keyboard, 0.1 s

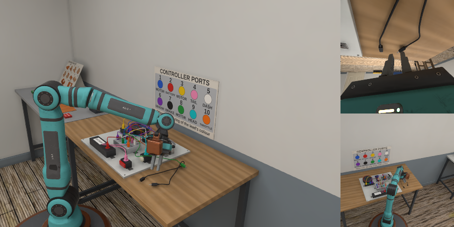R -53 658 1085, -18 84 -51, 95 2 -30, 19. Base. Camera 725, 1 33 94, 100 -3 0

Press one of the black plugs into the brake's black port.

> d1 s2 i4 q7
